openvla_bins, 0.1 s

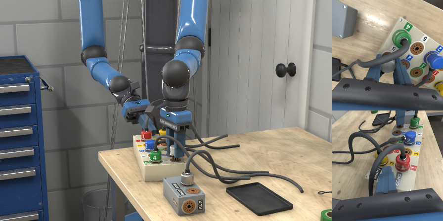R -46 65 1785, 50 67 -55, -81 15 -56, 0. L 27 114 1565, 0 97 26, -50 -23 84, 30. Camera 608, 0 -96 -27

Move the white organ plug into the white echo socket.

128 128 128 128 128 128 3 128 128 128 128 128 128 42
